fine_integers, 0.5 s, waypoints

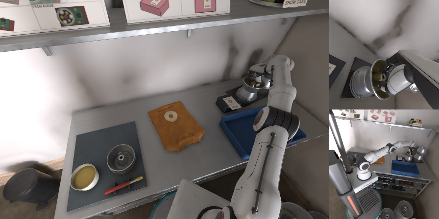R 978 -48 1030, 23 -25 -94, 86 50 8, 24, tips 20 40 176, 35 89 179, 9 81 177, -14 61 79, -31 60 72. Base. Head 26 50. Camera 12 190 1646, 58 28 -77, 44 -90 0
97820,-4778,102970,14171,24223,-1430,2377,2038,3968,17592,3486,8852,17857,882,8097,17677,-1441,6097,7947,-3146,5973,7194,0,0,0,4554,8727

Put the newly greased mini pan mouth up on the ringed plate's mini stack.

97849,-4790,102915,14162,24212,-1437,4127,2108,3042,17608,3444,9962,17770,882,9524,17683,-1441,6047,8297,-3146,5873,7394,2,-2,2,4551,8726
